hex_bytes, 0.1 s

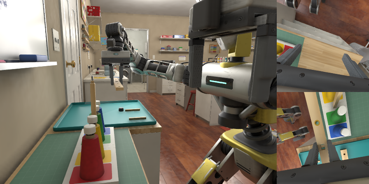R -86 84 687, 5 97 -23, -98 1 -18, 23. L 122 36 257, 0 100 0, 31 0 -95, 110. Base. Camera 304, 0 18 98, 100 0 0

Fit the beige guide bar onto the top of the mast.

8FE878792800800800FF8800800800800800800000800800800
